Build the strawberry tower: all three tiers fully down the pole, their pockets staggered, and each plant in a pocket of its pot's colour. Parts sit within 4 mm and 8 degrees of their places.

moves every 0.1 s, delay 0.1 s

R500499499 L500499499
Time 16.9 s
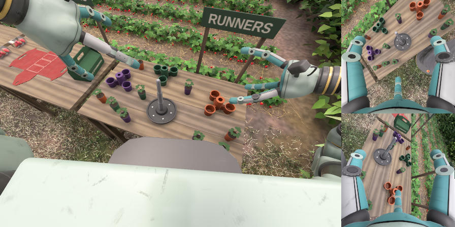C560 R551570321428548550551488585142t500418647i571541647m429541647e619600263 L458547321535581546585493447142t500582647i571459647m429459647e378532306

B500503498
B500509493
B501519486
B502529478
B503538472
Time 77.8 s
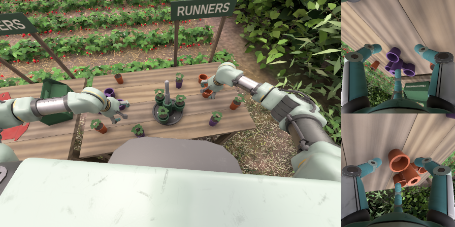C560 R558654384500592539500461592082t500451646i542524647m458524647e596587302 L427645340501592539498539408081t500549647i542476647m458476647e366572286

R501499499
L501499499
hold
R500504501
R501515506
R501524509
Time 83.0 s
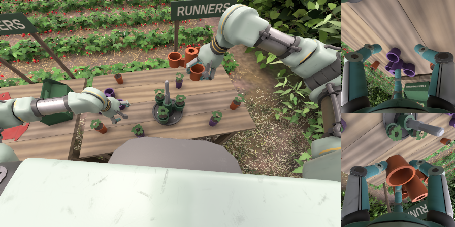C560 R524595359474592528437462567055t500466646i532518646m469518646e600555310 L427645340501592539498539408081t500549647i542476647m458476647e366572286

R459483460500481501500
R461495461500482500500
R470509469500485500500
R482517480500488501500
R493515490501493501500
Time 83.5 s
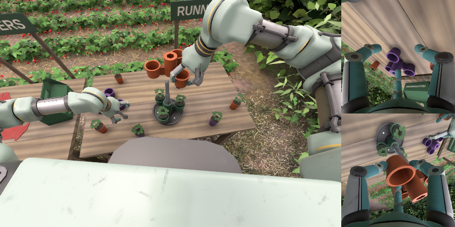C560 R506590343467592520420462547055t500466646i532518646m469518646e592550315 L427645340501592539498539408081t500549647i542476647m458476647e366572286

hold
hold
R501498499
Re499506500
Ri478490492m520489492
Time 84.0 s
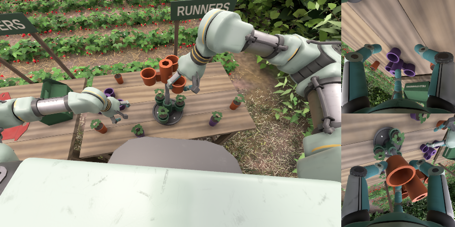C560 R504594341466592518418461542055t500466646i532518646m469518646e591554315 L427645340501592539498539408081t500549647i542476647m458476647e366572286

hold
hold
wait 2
R502499498
hold
hold
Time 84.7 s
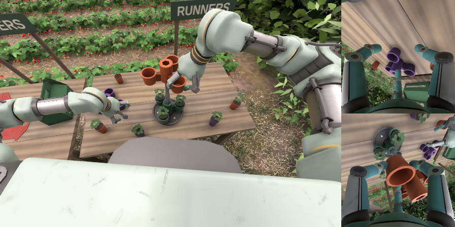C560 R504594341466592518418461542055t500466646i531518646m469518646e591555315 L427645340501592539498539408081t500549647i542476647m458476647e366572286

hold
R501505499
R502511500501499501500
R502518500
R502521499
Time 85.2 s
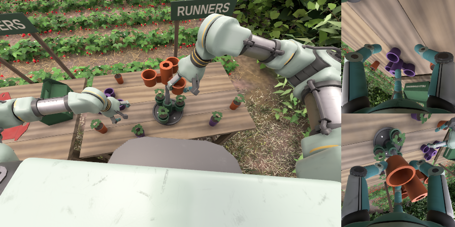C560 R504597341465592518418461541055t500466646i531518646m469518646e592557315 L427645340501592539498539408081t500549647i542476647m458476647e366572286

R501529498
R501535498
R501536498
R501532499
R501525499
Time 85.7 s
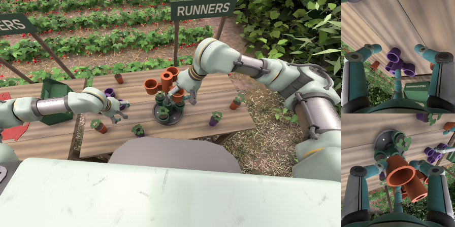C560 R504612341465592518418461541055t500466646i531518646m469518646e592568312 L427645340501592539498539408081t500549647i542476647m458476647e366572286

R501519499m521491492e498520494
R501513498
R501509498
R501504499
hold
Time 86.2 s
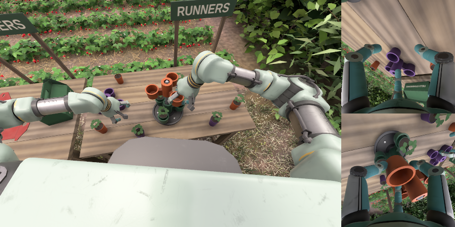C560 R504620341465592518418461541055t500466646i531518646m469518646e592577310 L427645340501592539498539408081t500549647i542476647m458476647e366572286

R501499499
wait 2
R501499499500500500500t500507498i489494497m511495497
Rt500501500i499500500m500500501
Rt500498500i501501500m499501500
Rt500497500i502501500m498501500
Rt500496500i503502500m497502500
Rt500492500i506504500m493504500
Rt500492501i506504500
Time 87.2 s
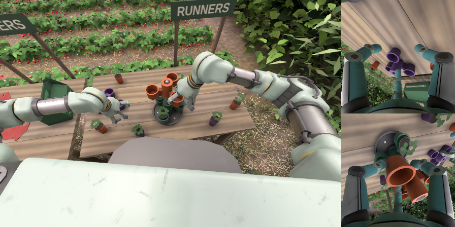C560 R504620341465592518418461541063t500462646i535520647m466520647e592577310 L427645340501592539498539408081t500549647i542476647m458476647e366572286

hold
Ri502501500
Rt500499500
R501494498
R502486498
R502475498
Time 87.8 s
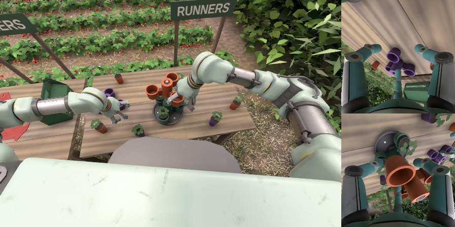C560 R504620341465592518418461541076t500454647i540523647m460523647e592576310 L427645340501592539498539408081t500549647i542476647m458476647e366572286

R503468498
R504466498
R504469497
R503477497
hold
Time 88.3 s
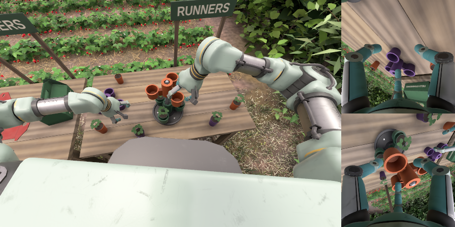C560 R505607340465592519418460541076t500454647i540523647m460523647e593565313 L427645340501592539498539408081t500549647i542476647m458476647e366572286

hold
hold
R499495501t500504500i496498500m504498500
R497491503t500512500i490494500m510494500
R495489505500500501500t500512500i490494500m510494500
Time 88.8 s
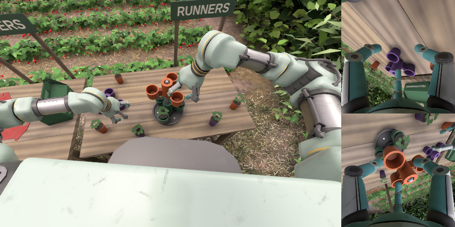C560 R505605340465592518418461541074t500455647i539523647m461523647e593564313 L427645340501592539498539408081t500549647i542476647m458476647e366572286

R494490506t500512500i489494500m511494500
R494491507t500513500i489494500m511494500
R494492508501500501500t500505500i495497500m505497500
R494493509501501502500t500510497i488493496m512493496
R494495510501501502500t500503500i497498500m503498500e492506503
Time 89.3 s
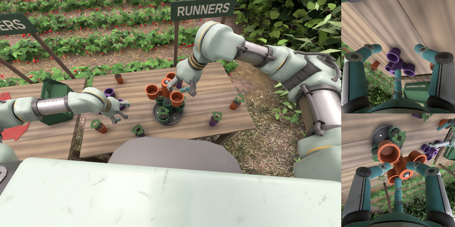C560 R502601344464592518418460541039t500474647i524514647m476514647e590561315 L427645340501592539498539408081t500549647i542476647m458476647e366572286

R494496510501501502500t500508497i491495496m509495496
R494497509501500502500t500516493i481489490m519489490
R494498510t500502499i497498499m503498499
R494500510501500502500t500505498i493496497m507496497
R494503509t500489505i512507506m488507506
